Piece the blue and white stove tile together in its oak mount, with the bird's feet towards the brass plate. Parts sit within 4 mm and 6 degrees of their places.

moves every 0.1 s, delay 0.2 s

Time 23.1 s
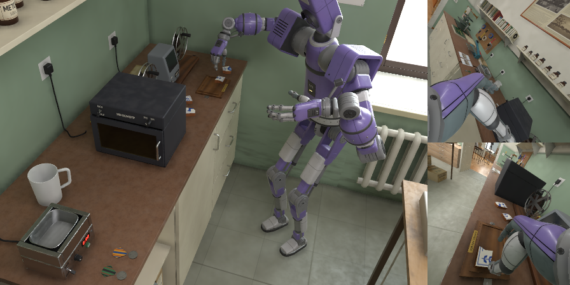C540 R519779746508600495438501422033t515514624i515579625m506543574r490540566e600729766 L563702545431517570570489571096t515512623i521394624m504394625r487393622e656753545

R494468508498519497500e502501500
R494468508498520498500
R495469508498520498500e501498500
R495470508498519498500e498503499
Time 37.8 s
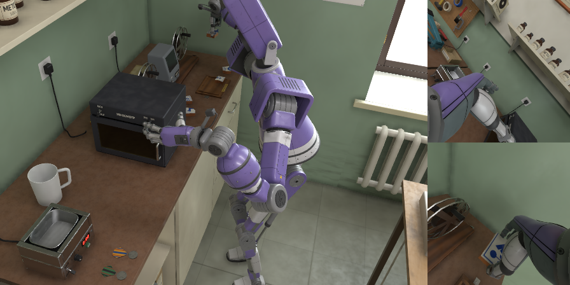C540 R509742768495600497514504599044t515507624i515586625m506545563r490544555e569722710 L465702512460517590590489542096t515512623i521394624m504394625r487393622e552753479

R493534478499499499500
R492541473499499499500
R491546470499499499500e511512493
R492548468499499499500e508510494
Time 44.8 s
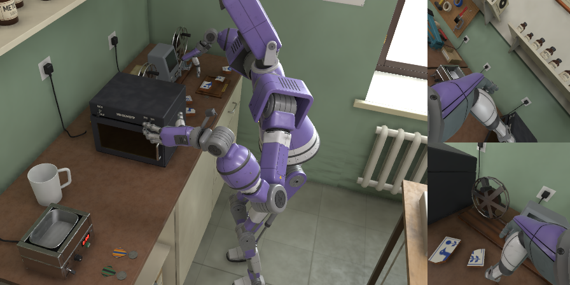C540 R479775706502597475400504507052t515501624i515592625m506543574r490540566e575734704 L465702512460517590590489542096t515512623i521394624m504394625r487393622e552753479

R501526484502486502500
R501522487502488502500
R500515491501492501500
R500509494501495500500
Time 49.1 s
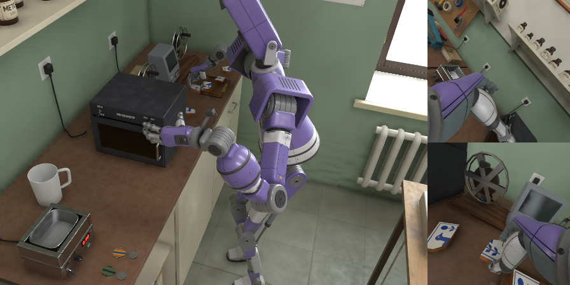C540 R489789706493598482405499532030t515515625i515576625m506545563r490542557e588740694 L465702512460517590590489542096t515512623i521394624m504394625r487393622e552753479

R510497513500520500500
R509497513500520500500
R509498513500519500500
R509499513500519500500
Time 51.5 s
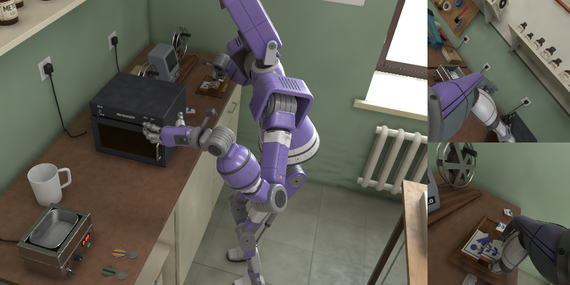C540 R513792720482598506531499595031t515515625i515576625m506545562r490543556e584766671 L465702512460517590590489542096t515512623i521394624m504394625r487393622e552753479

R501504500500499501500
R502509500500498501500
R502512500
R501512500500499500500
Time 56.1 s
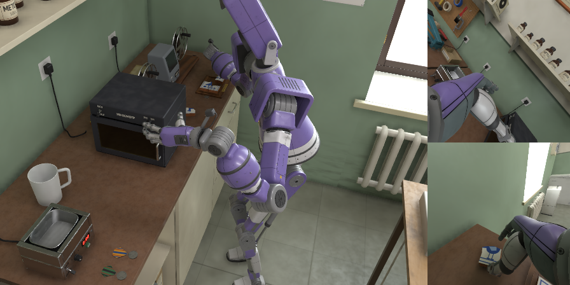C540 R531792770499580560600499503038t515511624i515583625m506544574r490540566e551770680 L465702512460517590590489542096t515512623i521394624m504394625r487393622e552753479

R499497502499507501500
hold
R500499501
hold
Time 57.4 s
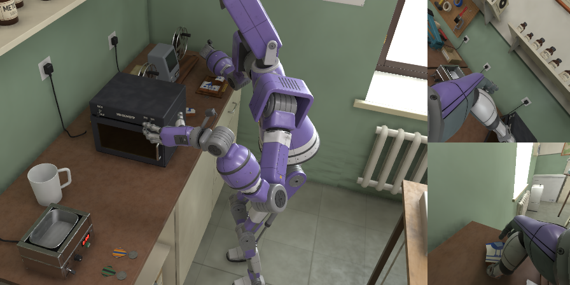C540 R531801776506582557599500489044t515507624i515587625m506544574r490540566e540765687 L465702512460517590590489542096t515512623i521394624m504394625r487393622e552753479

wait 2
Rt500503500i500498500
Rt500505500i500496500
Rt500505500i500496500
Rt500504500i500495500
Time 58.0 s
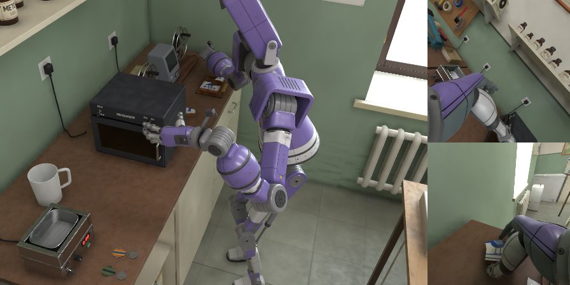C540 R531802776506582557599500489042t515508624i515586625m506544574r490540566e540765687 L465702512460517590590489542096t515512623i521394624m504394625r487393622e552753479

Rt500503500i500495500
Rt500503500i500495500
Rt500503500i500495500
Rt500504500i500499500
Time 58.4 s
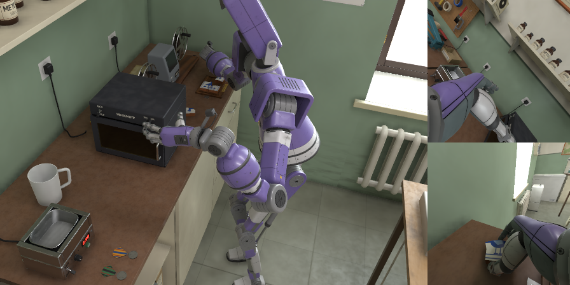C540 R531802776506582557599500489033t515514624i515580626m506544574r490540566e540765687 L465702512460517590590489542096t515512623i521394624m504394625r487393622e552753479

Rt501505499i501494499m500500499
Rt501513498i501487498m500500497r500500497
R500498500t502518497i502481496
R500491500500498500500i502482497m500500497r500500497
R500483499500496500500t501520497i502480497m500500497r500500497
R499483497500490500500i502481497m500500497e518505496
R499487496500485500500m500500497r500500497e525508492
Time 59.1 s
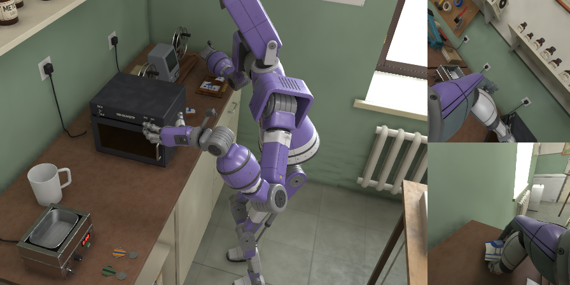C540 R531801776506582557599500490030t515515624i515577625m506544571r490540563e540765687 L465702512460517590590489542096t515512623i521394624m504394625r487393622e552753479

R498491495500482499500e527510489
R498493494500481500500m500500497r500501497
R498495494500480500500
R498495495500480500500m500500497r500501498
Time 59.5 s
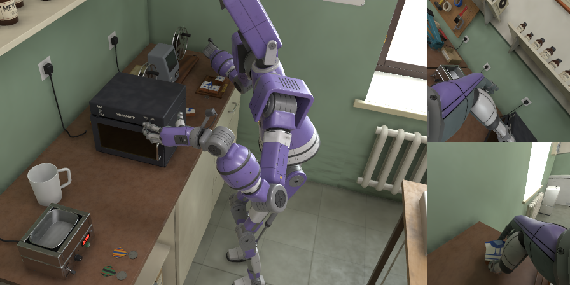C540 R530795775495582557600500509030t515515624i515577625m506544568r490540559e549768684 L465702512460517590590489542096t515512623i521394624m504394625r487393622e552753479

R498497495500480500500
R498497495500480500500m500501498r500501499
R499497494500480500500e529499491
R498497495500480500500e528496493
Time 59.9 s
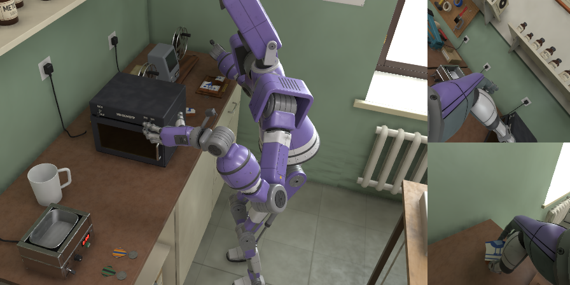C540 R529793772479582553593500537030t514515624i515577625m506544564r490542557e560771679 L465702512460517590590489542096t515512623i521394624m504394625r487393622e552753479

R498497495500480500500e527495493
R498498495500480500500e526495494
R498498495500480500500e525493495
R498497494499480501500e525491496
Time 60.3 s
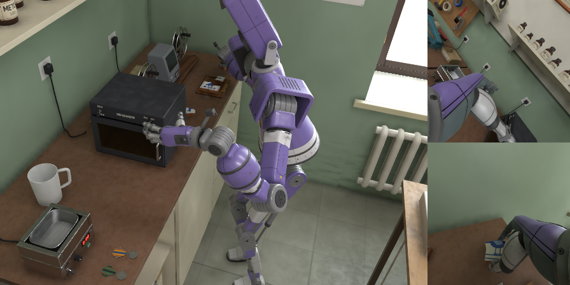C540 R527792770465582544578500562031t514515624i515577625m506545563r490542556e571770675 L465702512460517590590489542096t515512623i521394624m504394625r487393622e552753479

R498496495500480501500e524489498
R498498495500481500500e524487499
R498497495500481500500
R498496494500480500500
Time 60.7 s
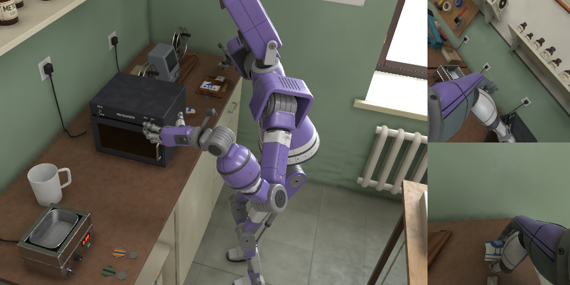C540 R526791767453582532557500582031t514515624i515577625m506545563r490542556e582766673 L465702512460517590590489542096t515512623i521394624m504394625r487393622e552753479

R498497494500480500500
R497496494500480500500
R497495493499480500500
R497496493499480500500
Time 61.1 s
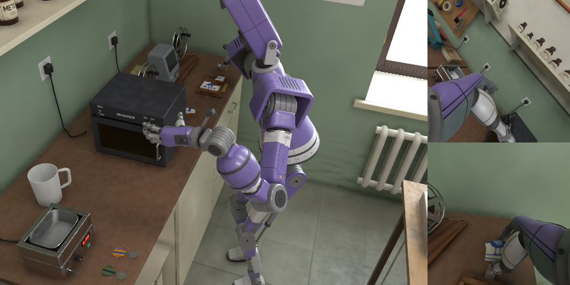C540 R525790764447583518532500595031t514515624i515577625m506545563r490542556e591759674 L465702512460517590590489542096t515512623i521394624m504394625r487393622e552753479

R497496492500480501500
R497497491500480501500
R497497490500480500500
R497498490500480500500
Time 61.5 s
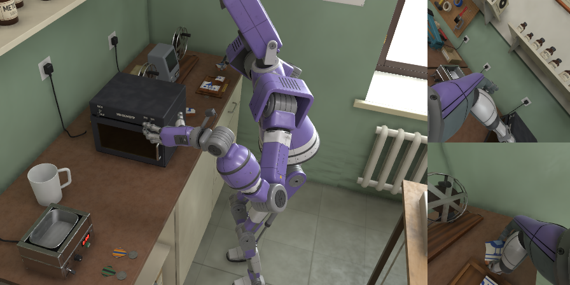C540 R523788761444583502503500600031t514515624i515577625m506545563r490542556e599749678 L465702512460517590590489542096t515512623i521394624m504394625r487393622e552753479

R497499489500480500500
R496499488499480500500
R496500486499480500500
R495500485500480501500
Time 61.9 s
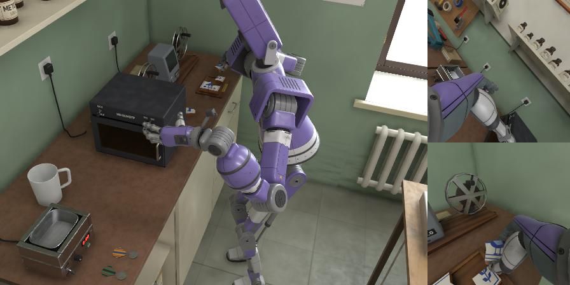C540 R522788756446583486475500597031t514515624i515577625m506545563r490542556e602740682 L465702512460517590590489542096t515512623i521394624m504394625r487393622e552753479

R495502484500480501500
R494503484500480500500
R494504483500480500500
R494505482500480500500t503519497r499501499
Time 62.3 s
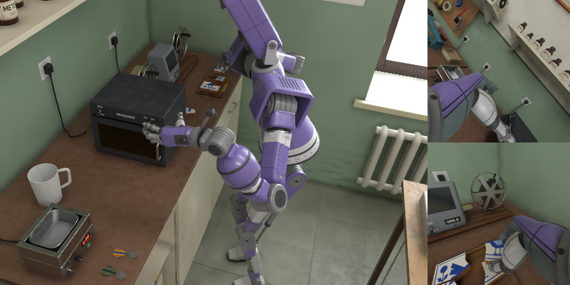C540 R520788749451582471449500586031t514515624i515577625m506545563r490542556e601740684 L465702512460517590590489542096t515512623i521394624m504394625r487393622e552753479

R495506482500480500500
R495506482500480500500
R495506483500482500500
R495506485500485500500
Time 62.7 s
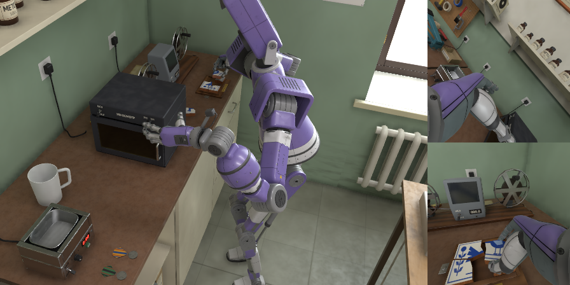C540 R518790741462582458426500567031t515515624i515577625m506545563r489543555e597743686 L465702512460517590590489542096t515512623i521394624m504394625r487393622e552753479

R497505489499490500500
R498503493499493500500
R499501497500496499500
hold
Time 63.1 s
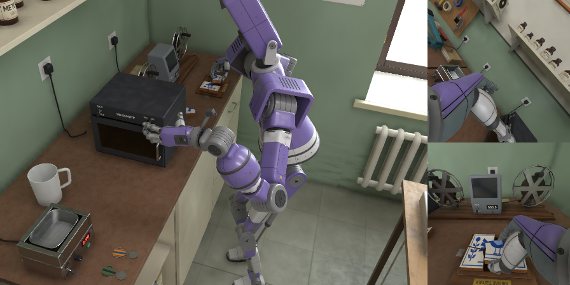C540 R517792735471582451413500550031t516515624i515577625m506545563r489543555e593744688 L465702512460517590590489542096t515512623i521394624m504394625r487393622e552753479

R500500500500500500500
Rt501520496
hold
R499503500501499501500
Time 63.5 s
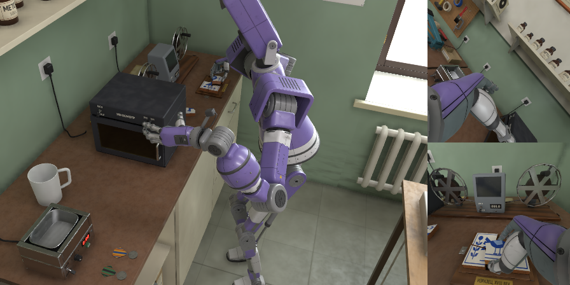C540 R516793734474582450412500547031t516515624i515577625m506545563r489543555e592744689 L465702512460517590590489542096t515512623i521394624m504394625r487393622e552753479

R498506500501498501500
R499509500
R499510500
R500510500
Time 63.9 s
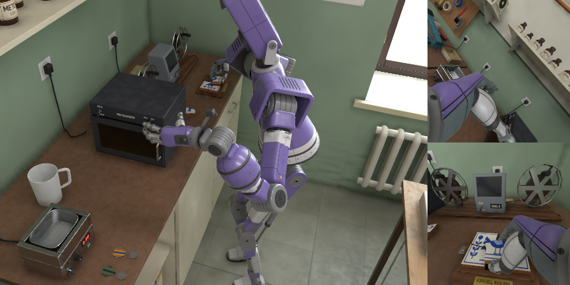C540 R516794734473582450411499546031t516516624i515577625m506545563r489543555e591745689 L465702512460517590590489542096t515512623i521394624m504394625r487393622e552753479

R500509500
R501507500t500519497
R502504499
R502502499
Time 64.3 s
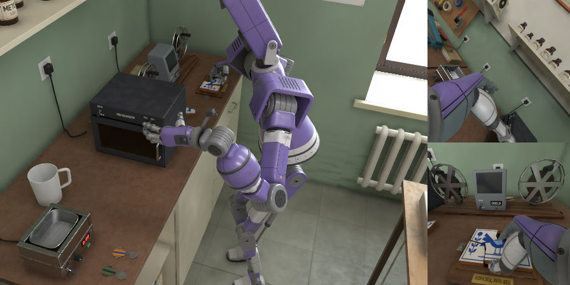C540 R516798734474582450411499545031t515516624i515577625m506545563r489543555e590747688 L465702512460517590590489542096t515512623i521394624m504394625r487393622e552753479

R501502499
hold
hold
Rt500510499i501490499
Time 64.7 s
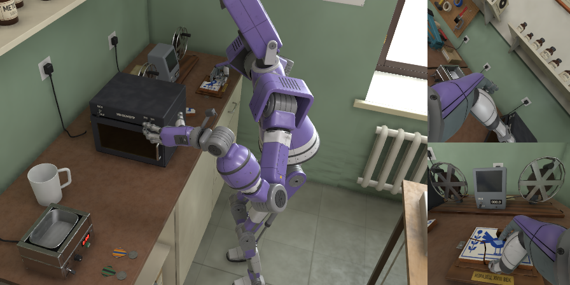C540 R516799734474582450411499545030t515516624i515577625m506545563r489543555e590747688 L465702512460517590590489542096t515512623i521394624m504394625r487393622e552753479

Rt499500500i500500501
Rt500499500i500501500
Rt500498500i500501500
Rt500497500i500501499
Rt499496500i500501500
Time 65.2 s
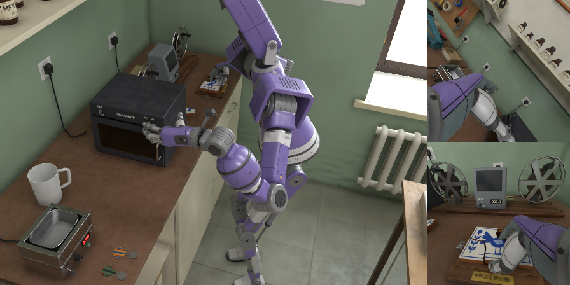C540 R516799734474582450411499545032t515515624i515580626m506545563r489543555e590747688 L465702512460517590590489542096t515512623i521394624m504394625r487393622e552753479

Rt499494500i500503500m500499504r500498504
Rm500498507r501497506
Rt498494500m500498507r501498507
R500501500t499499500m500500506r500499506
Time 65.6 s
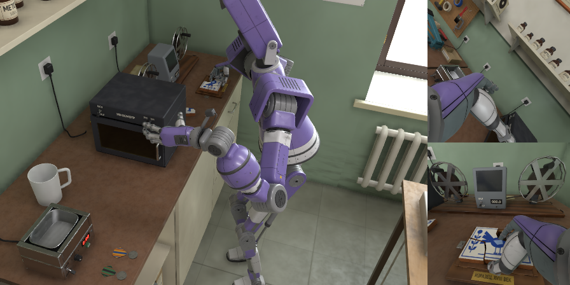C540 R516800734474582450411499545036t516512624i515582626m506544565r489542558e590747688 L465702512460517590590489542096t515512623i521394624m504394625r487393622e552753479

R500496500t500501500m500501504r500500504
R500487500m500501503r500500503
R498481497500499500500
R494479490499498501500t500501500
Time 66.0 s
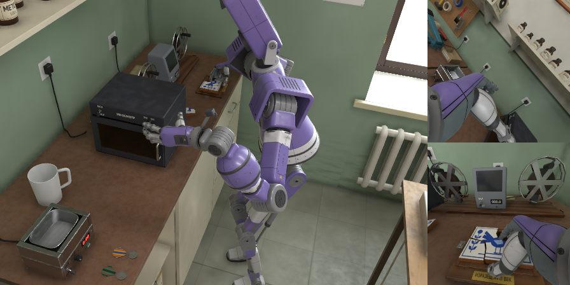C540 R516799733474582450411499545039t515509624i515583626m506543573r490540565e590748688 L465702512460517590590489542096t515512623i521394624m504394625r487393622e552753479

R493483489499498501500
R496491493
hold
hold
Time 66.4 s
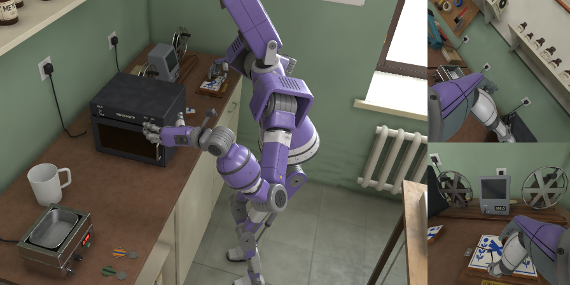C540 R514791730474582449410499543038t515510624i515583626m506544574r490540566e593745688 L465702511460517590590489542096t515512623i521394624m504394625r487393622e552753479

hold
R489498483498496500500t500494500i500506499
R478496465497493501500t500488500i500512499
R472497457496492502500t500483500i500515500e500503498
R471499456495491502500i500511500
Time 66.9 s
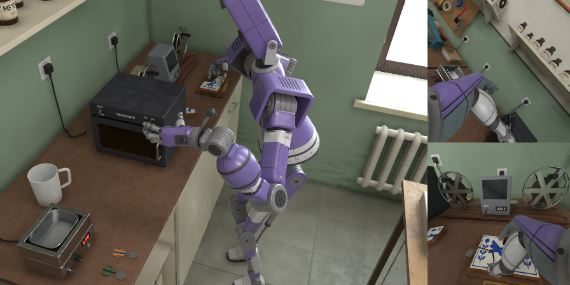C540 R513791728475581447409499542040t515509624i515585626m506544574r490540566e593745688 L465702512460517590590489542096t515512623i521394624m504394625r487393622e552753479

R472501456495490501500
R471502455495489501500
R470502456495487501500
R469501456495485501500
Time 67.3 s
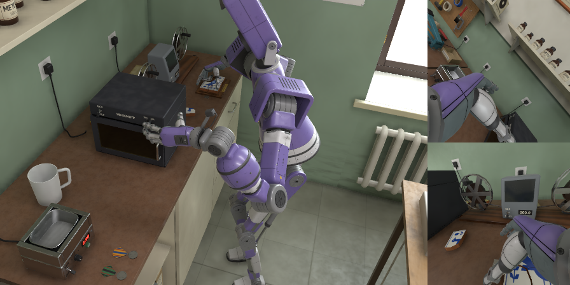C540 R501790709481577439404499529065t515492624i515600625m506544574r490540566e591747687 L465702512460517590590489542096t515512623i521394624m504394625r487393622e552753479

R470501457497486500500
R472501458498487500500
R476501463499490500500
R480501469500493500500
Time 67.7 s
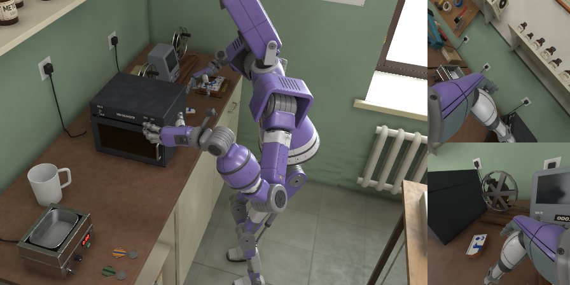C540 R489791690493573432400500510065t515492624i515600625m506544574r490540566e583750691 L465702512460517590590489542096t515512623i521394624m504394625r487393622e552753479

R485501477501496500500
R490500485501497501500
R495500493
hold
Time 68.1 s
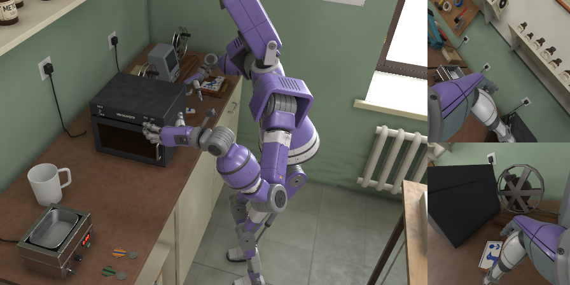C540 R481791677501573432400500498065t515492624i515600625m506544574r490540566e575751694 L465702512460517590590489542096t515512623i521394624m504394625r487393622e552753479

R500500500
hold
R500502499
R499509494e499501500
R498517489
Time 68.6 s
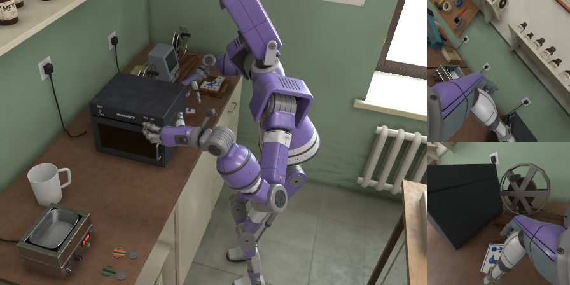C540 R479791675502573432400500497065t515492624i515600625m506544574r490540566e574752694 L465702512460517590590489542096t515512623i521394624m504394625r487393622e552753479

R498520490
R498520492
R499517496
R499513498
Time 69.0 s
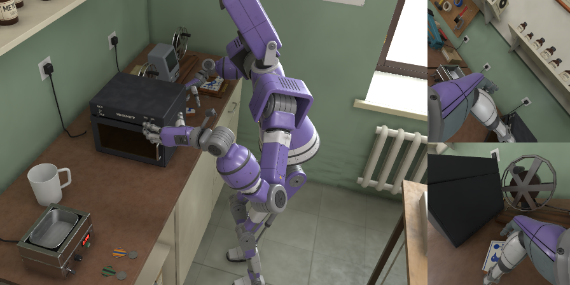C540 R479797672502573432400500497065t515492624i515600625m506544574r490540566e574754693 L465702512460517590590489542096t515512623i521394624m504394625r487393622e552753479

R500507499
hold
hold
R500500500
